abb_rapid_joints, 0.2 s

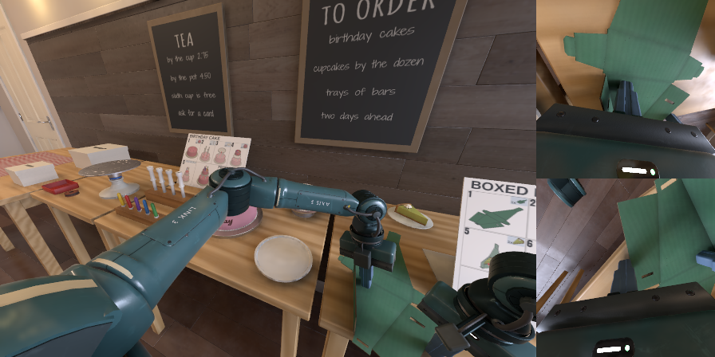R joints 104 40 -110 114 -86 67 -83, 418 -116 19, 7 13 -99, 42 89 15, 0. L joints 94 16 -100 78 -77 73 -129, 506 4 14, -3 -19 -98, -15 -97 19, 0. Torso joints 246. Base. Head 32 23. Camera 107 49 430, 78 49 -39, 53 -85 0
T_ROB_R: MoveAbsJ [104.1,40.0,-109.9,114.1,-85.6,67.5,-82.7], vmax, fine, tool0;
T_ROB_R: g_MoveTo 0.0;
T_ROB_L: MoveAbsJ [94.0,15.8,-100.3,77.6,-76.9,73.3,-129.1], vmax, fine, tool0;
T_ROB_L: g_MoveTo 0.0;
Set_torso [245.8];
Set_base [0.0,0.0,0.0];
Set_head [31.8,22.9];

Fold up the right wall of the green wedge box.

T_ROB_R: MoveAbsJ [104.0,46.2,-109.5,118.3,-88.3,59.1,-83.7], vmax, fine, tool0;
T_ROB_L: MoveAbsJ [93.4,15.7,-100.5,77.4,-77.0,72.9,-129.3], vmax, fine, tool0;
T_ROB_L: g_MoveTo 0.2;
Set_base [-0.1,-0.2,0.0];
